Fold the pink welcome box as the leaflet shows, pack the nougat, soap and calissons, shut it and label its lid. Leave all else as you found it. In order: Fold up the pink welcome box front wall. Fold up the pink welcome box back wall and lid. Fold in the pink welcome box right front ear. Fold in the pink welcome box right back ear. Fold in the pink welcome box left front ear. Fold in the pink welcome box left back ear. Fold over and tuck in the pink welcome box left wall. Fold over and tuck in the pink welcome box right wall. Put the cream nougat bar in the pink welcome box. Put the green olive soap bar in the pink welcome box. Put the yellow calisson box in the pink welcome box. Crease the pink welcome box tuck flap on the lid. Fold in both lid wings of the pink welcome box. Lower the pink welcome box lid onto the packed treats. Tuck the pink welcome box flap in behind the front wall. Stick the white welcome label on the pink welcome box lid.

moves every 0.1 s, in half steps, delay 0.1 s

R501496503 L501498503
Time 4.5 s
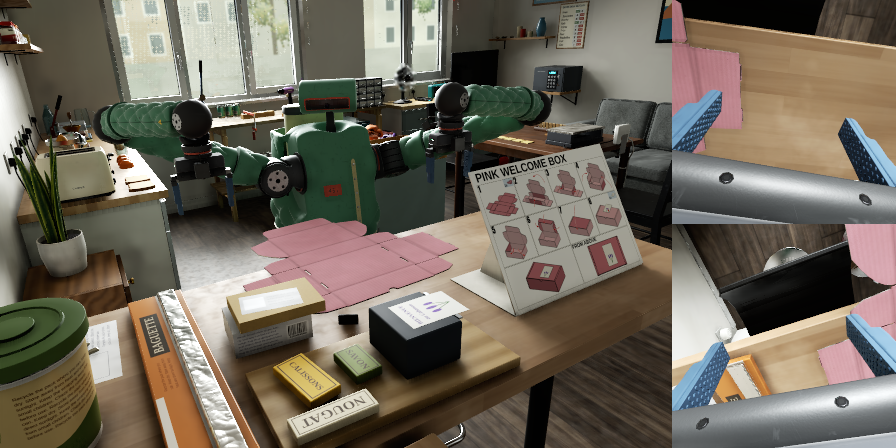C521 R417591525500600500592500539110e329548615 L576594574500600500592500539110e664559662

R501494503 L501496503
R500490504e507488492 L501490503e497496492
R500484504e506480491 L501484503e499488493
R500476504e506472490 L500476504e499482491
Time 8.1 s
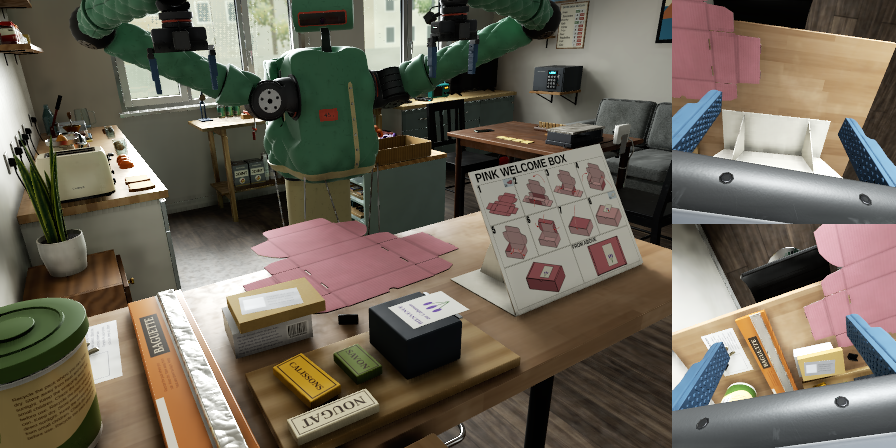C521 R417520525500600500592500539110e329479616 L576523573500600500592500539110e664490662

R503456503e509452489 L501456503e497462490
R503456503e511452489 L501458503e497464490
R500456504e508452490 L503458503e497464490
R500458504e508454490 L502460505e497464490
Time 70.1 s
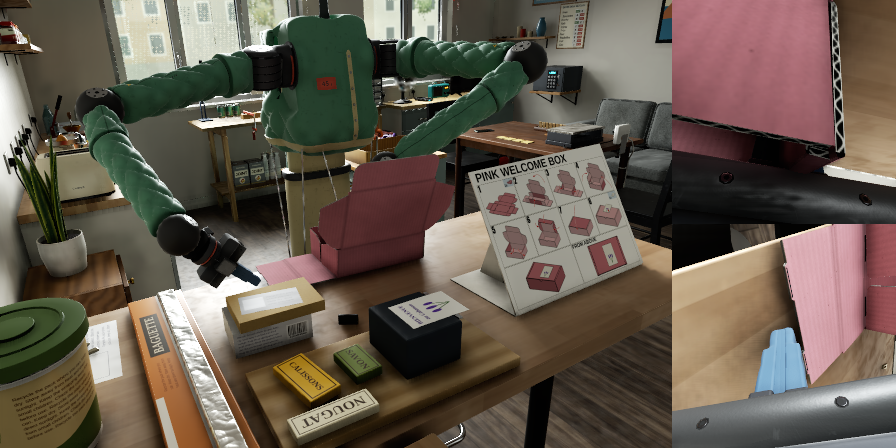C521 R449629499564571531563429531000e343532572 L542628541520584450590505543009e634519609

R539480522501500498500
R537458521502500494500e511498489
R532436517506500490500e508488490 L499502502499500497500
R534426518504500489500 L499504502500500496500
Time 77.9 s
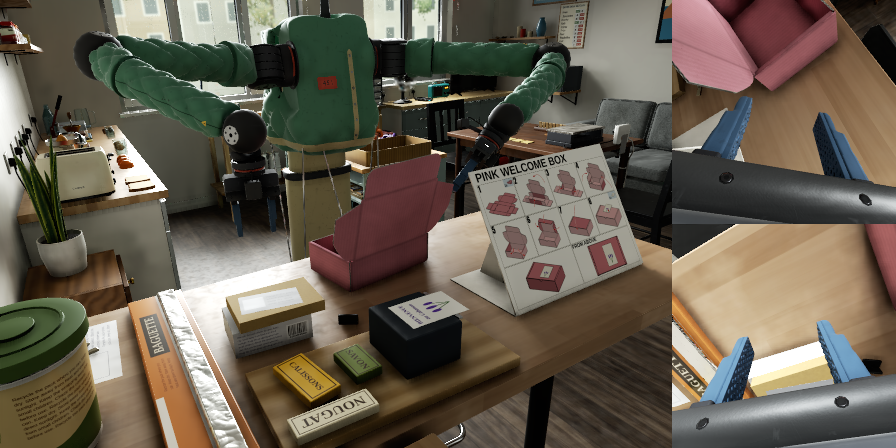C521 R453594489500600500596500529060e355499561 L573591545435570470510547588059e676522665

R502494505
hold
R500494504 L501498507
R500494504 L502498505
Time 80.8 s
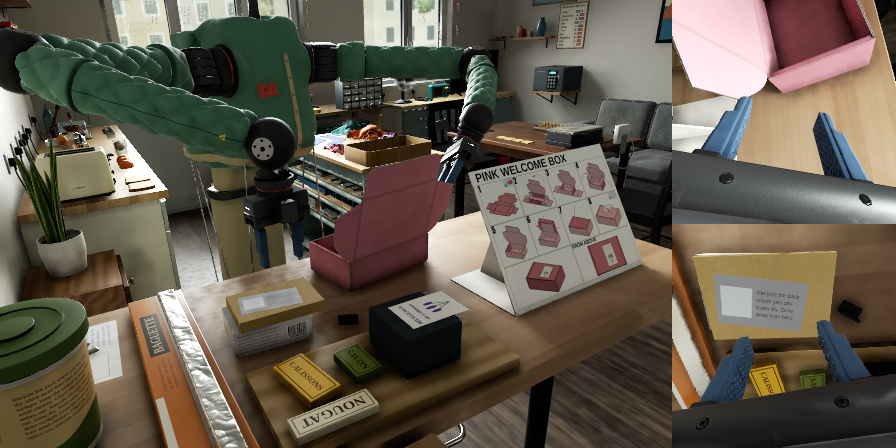C521 R471593450500600500580500560060e355499484 L565591544450570450480547586059e620522693

hold
hold
hold
hold
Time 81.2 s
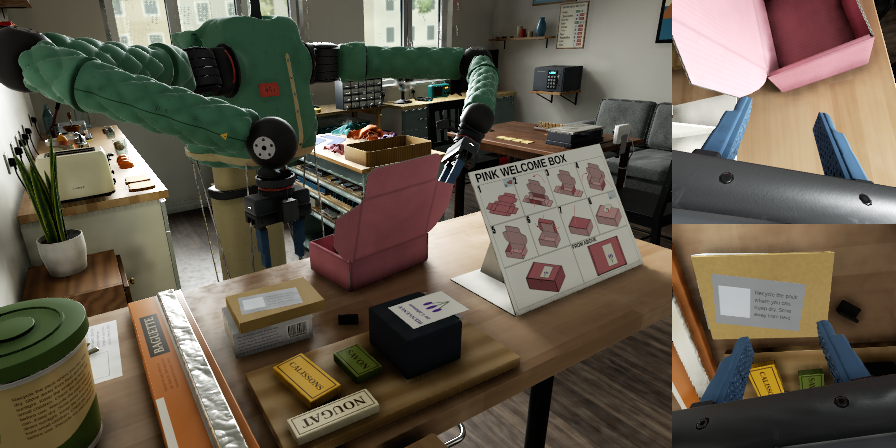C521 R472593450500600500580500560060e354499484 L565591544449570450480547586059e620522692

hold
hold
hold
R505498483500484500500 L503496499502498512500
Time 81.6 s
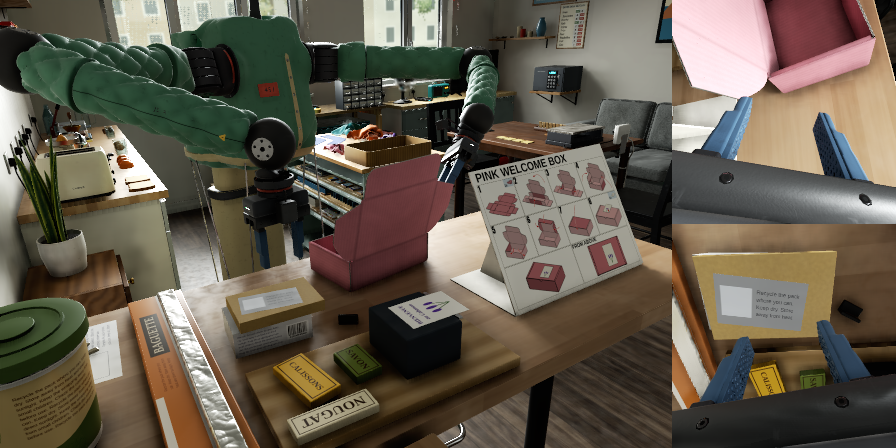C521 R471593450500600500580500560060e354499484 L565591544450570450480547586059e620522692

R510500454500466500500 L505496493506494524500
R515502424500446500500 L510498487508492538500
R521502399500426500500e575506479 L512496481510490551500
R523504390500420500500 L513494479509488558500
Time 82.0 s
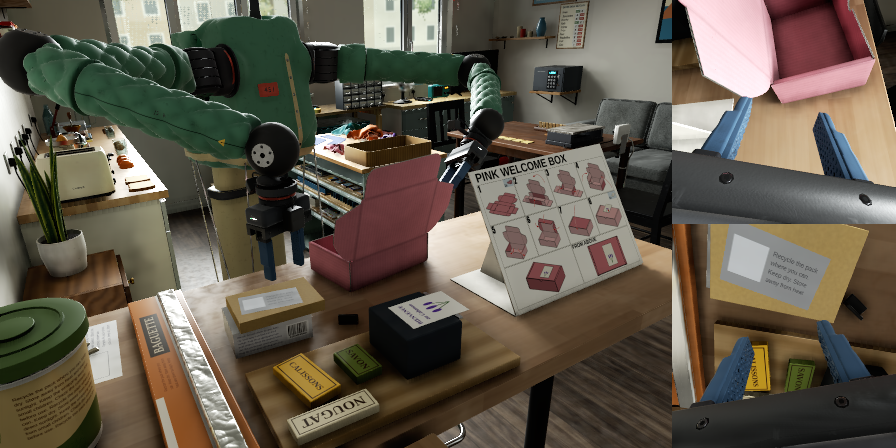C521 R474594437500600500557500582060e359500482 L566591541437560450466537587059e620529692

R524502391498422499500 L512492481510488556500
R521504390498424499500e594522480 L512492481511488558500
R523506380498426499500 L513492479511486563500
R524510376497430501500 L513494479511486563500e477580471
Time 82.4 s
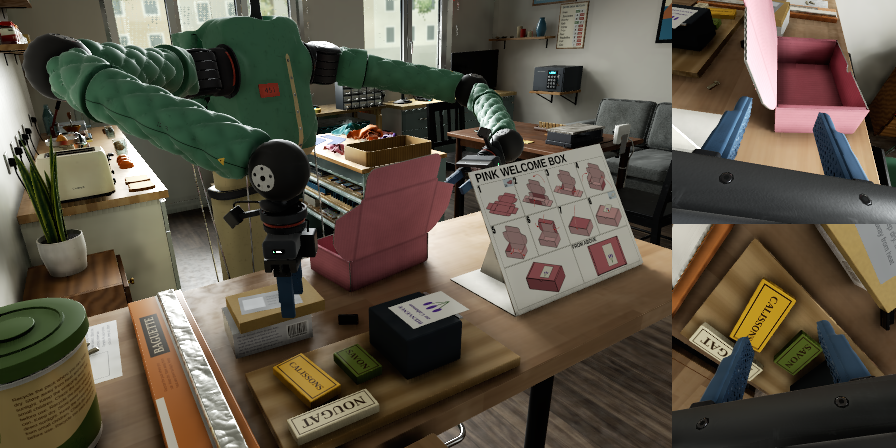C521 R480596412500600501502499600060e374502479 L569590536421532447448510584059e617545691

R526518383497442501500 L512494481509488558500e477570476
R524520391496452499500 L511494483508488549500
R519532411496464499500 L508496490507492535500
R510544437497478501500 L503494497503496519500
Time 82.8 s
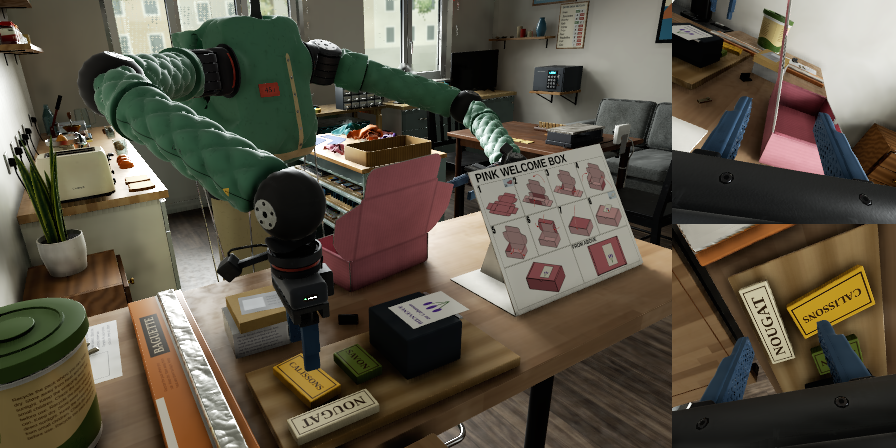C521 R486601386500600501461499592060e397511477 L572589531419504441442481579059e613559689

R505540465497488501500 L499494502501498507500
R501526487
R496508499
hold
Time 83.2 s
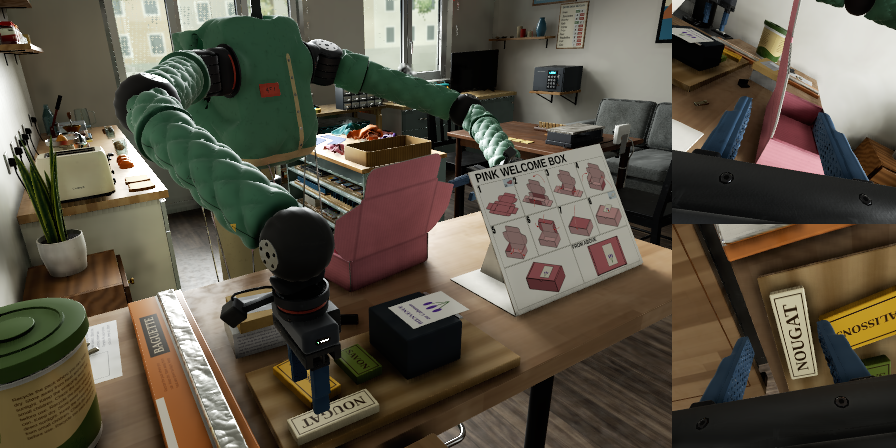C521 R487610379500600501454499589060e410521477 L572589531420500440442477578059e612561689

L499498502
R500498504
R500498504
hold
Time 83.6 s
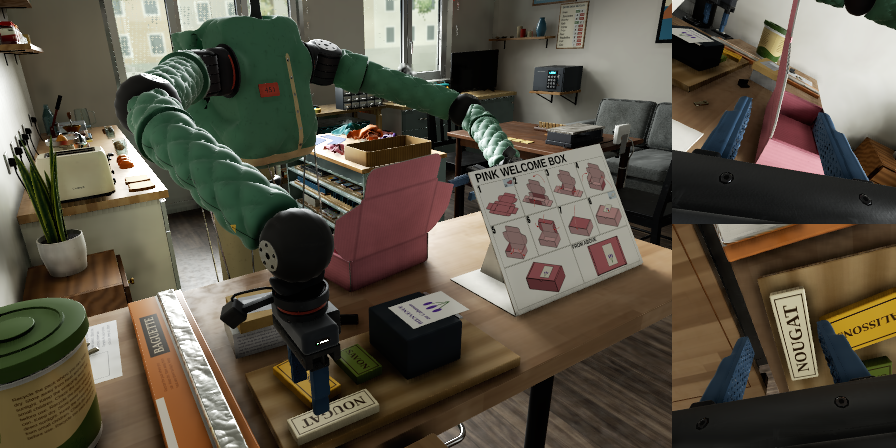C521 R487610379500600500454500589060e411521477 L572589531420501440442477578059e612561689

hold
L499496502
hold
hold
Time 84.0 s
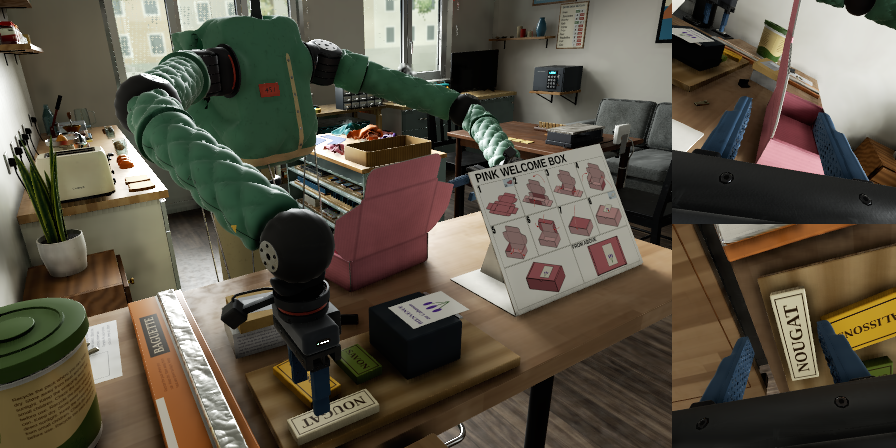C521 R487610379500600500454500589060e411521477 L572589531420501440442477578059e612561689

L499498502
hold
R498502506 L496498500
R494518510 L484498491499500502500
R488536513e536538508 L466496478501500503500
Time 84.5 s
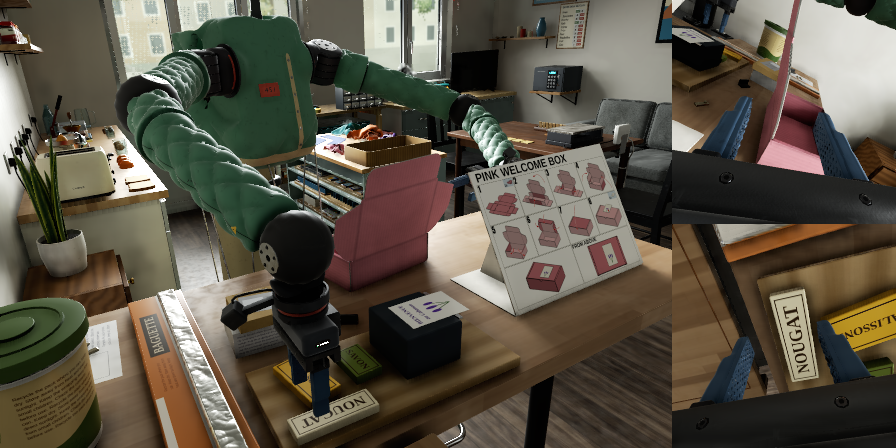C521 R487611379500600500454500589060e411522477 L572589530420500440442477578059e612562688

R487552512e542546508 L443498460
R489552511e546548508 L430498450
R494544509 L426498449
R498528506 L435496457
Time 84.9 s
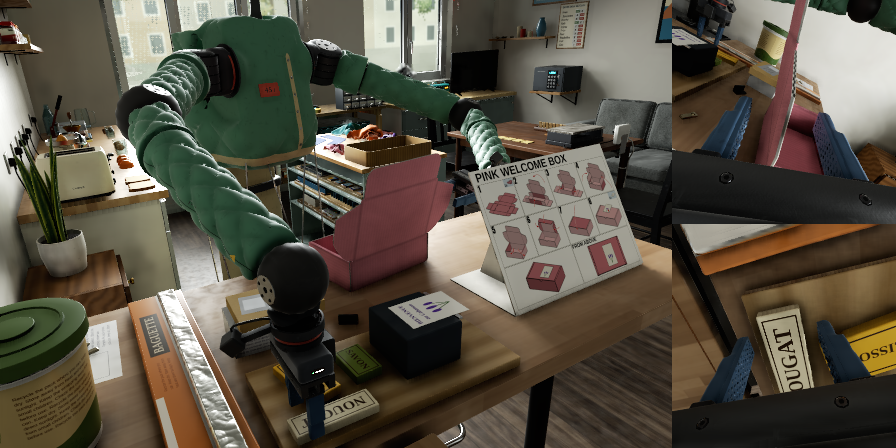C521 R485623381500600500454500589060e410526478 L559589520420500441442476578059e610564680

R500508506 L456496471
R500496506 L477496488e491504464
R500492506 L492496499
hold
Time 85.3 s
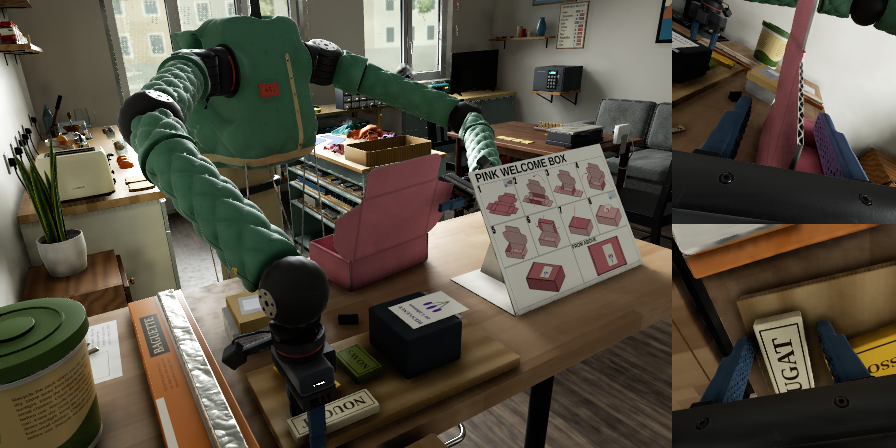C521 R485626381500600500454500589060e411528478 L551589514420500440442476578059e608566672

R499494504500502500477 L499498502500500500460
R499496504 L499498502500500500460
L499498502500500500460
L501496503500500500460
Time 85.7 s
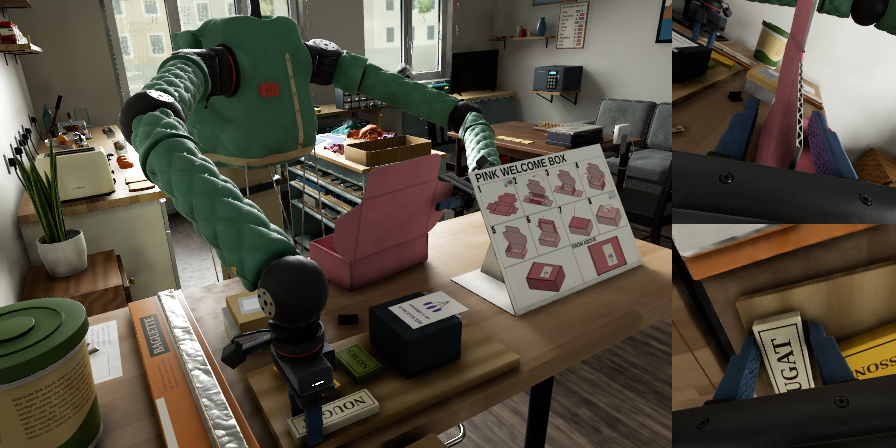C521 R485626381500600500455500589039e411529478 L551589514420500440442476578025e608566671

L500496504500500500475
L500496504
hold
hold
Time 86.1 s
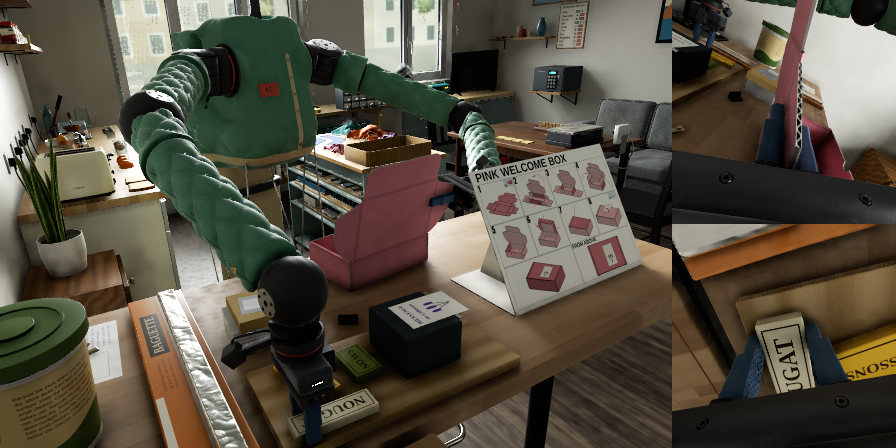C521 R485626381500600500455500589039e411529478 L551589514420500440442476578002e608566672

hold
R500490504
R500482504
R500456504
R499430504
R499418504e523478501
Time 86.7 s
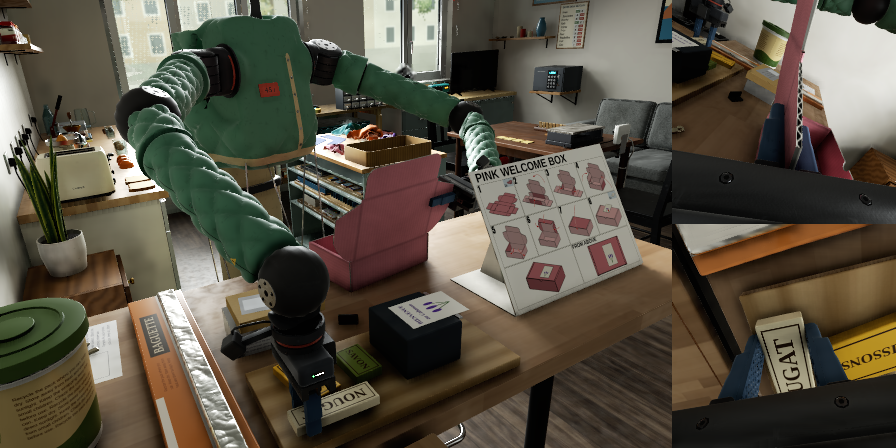C521 R485621381500600500455500589039e410527478 L551589514420500440442476578002e608566672

R496424505e523480503
R500450504e535498503
R499478504
hold
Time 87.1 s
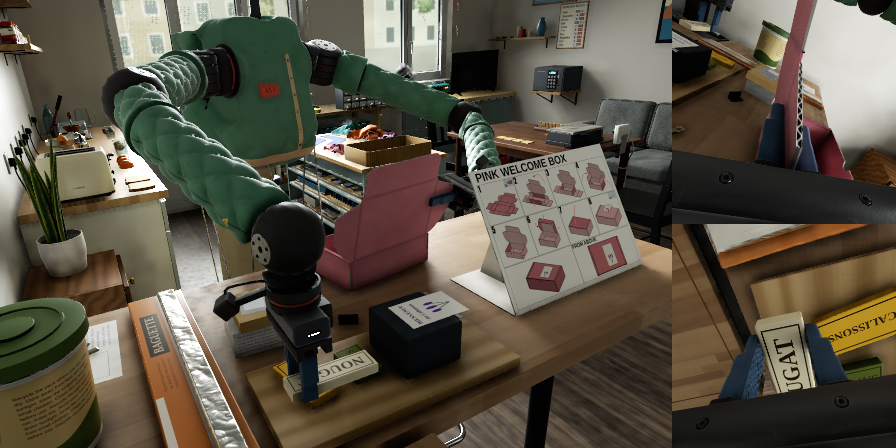C521 R485608381500600500455500589039e406518477 L551589514420500440442476578002e608566672

hold
hold
hold
hold
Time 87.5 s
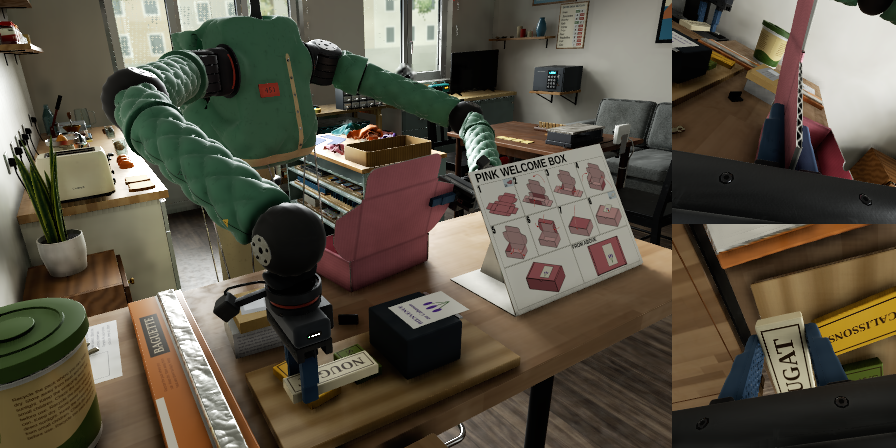C521 R485609381500600500455500589039e406518477 L551589514420500440442476578002e608566672

hold
R499494504
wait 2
R497480512
R496466526500504500500
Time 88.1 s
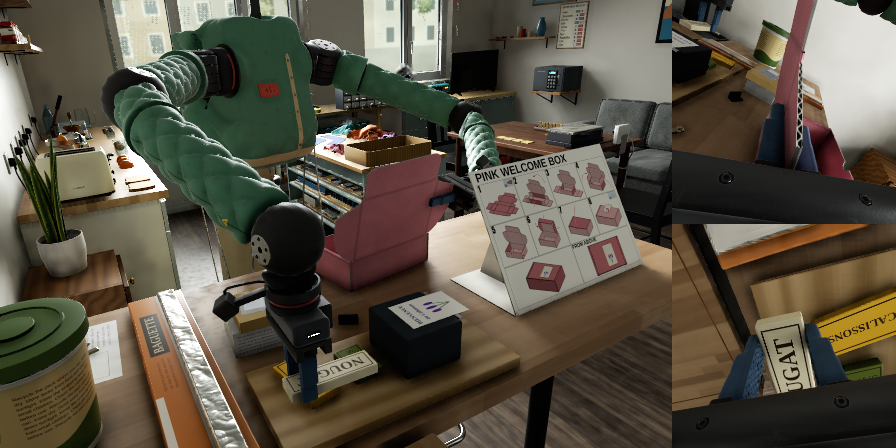C521 R484609381500600500455500589039e406518477 L551589514420500440442476578002e608566672

R490456556498516499500
R486456587500526500500e441466502
R480466613501538498500e429464504
R480478630501548498500e426472507
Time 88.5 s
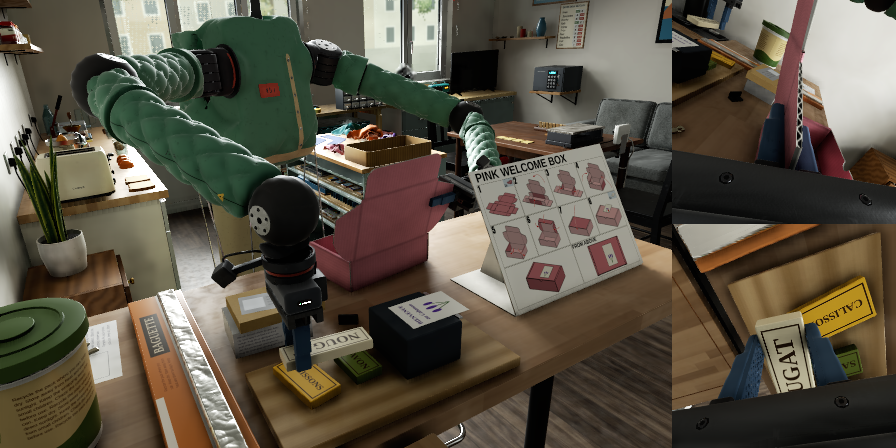C521 R482601395500600500468500595039e385507477 L551589514420500440442476578002e608566672

R478486636502554501500e433480510
R476490639502560501500e440486510
R476492639502564501500e444492512
R474494638503568499500e447492513
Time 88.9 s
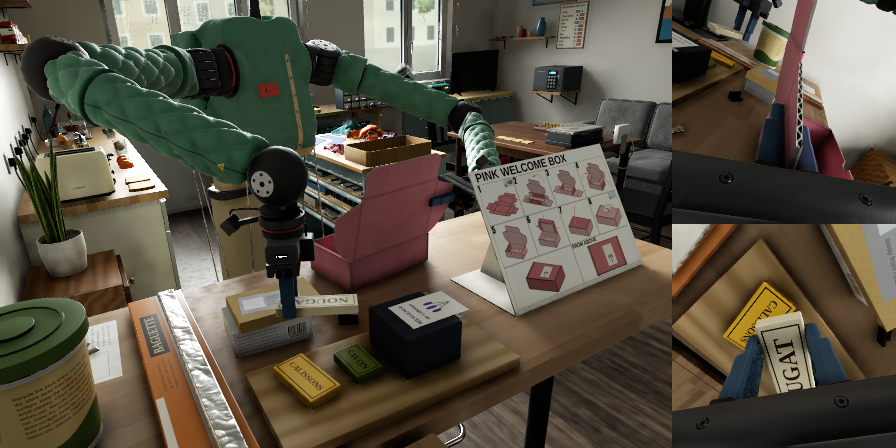C521 R477599420500600499503501600039e371503479 L551589514420500440442476578002e608566672

R473496638503568499500e452498513
R472496640502566501500e456500513
R476496641502560501500e468498511
R481498637503550499500
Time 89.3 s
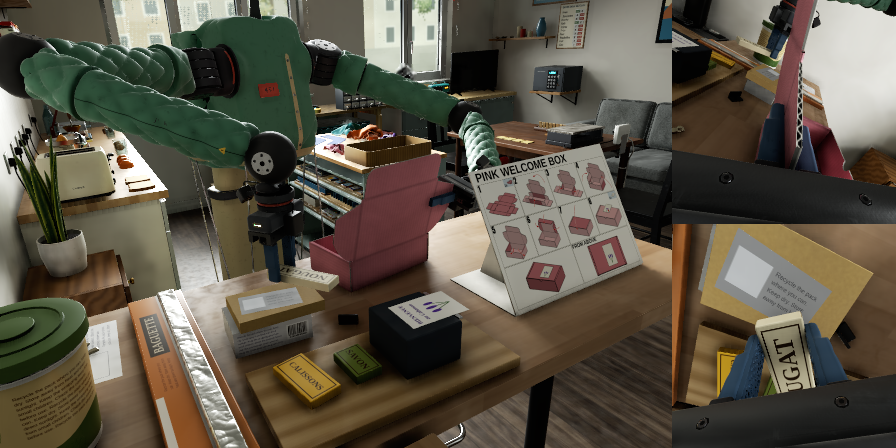C521 R471599450500600499552501586039e355501484 L551589514420500440442476578002e608566671

R489498640503540499500
R497498641500528500500e503502499
R509500633500520500500e523494492
R525502624502516501500
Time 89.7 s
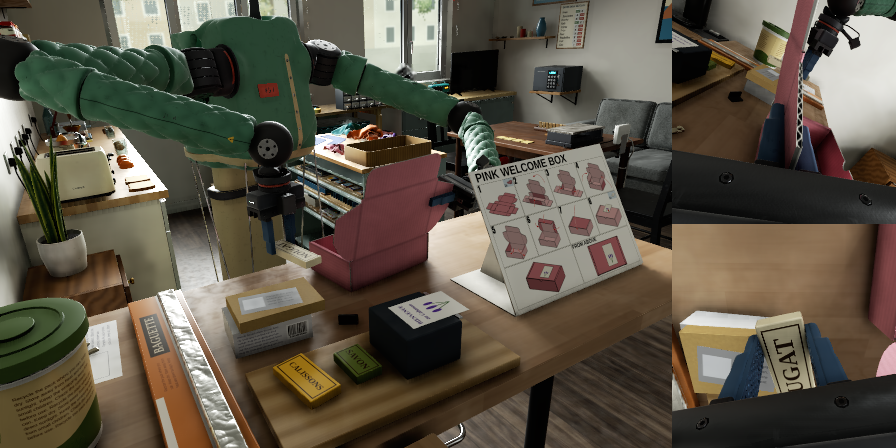C521 R468599483500600499576501565039e349501486 L551589514420500440442476578002e608566671

R555506610502510501500
R583508594e622490465
R596514582e641490466
R595524575e640502472
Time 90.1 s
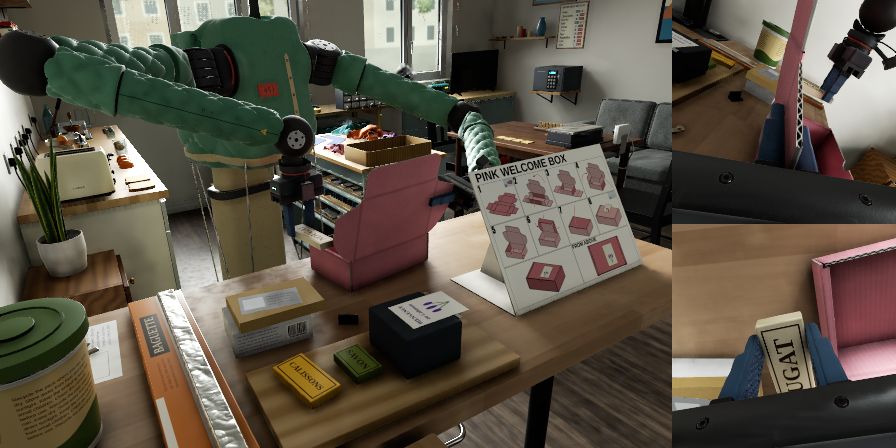C521 R478600503500600499580500560039e363499481 L551589514420500440442476578002e608566671

R573542560e620520481
R547560543e591532487
R523572522e564542491
R507578509e543548494
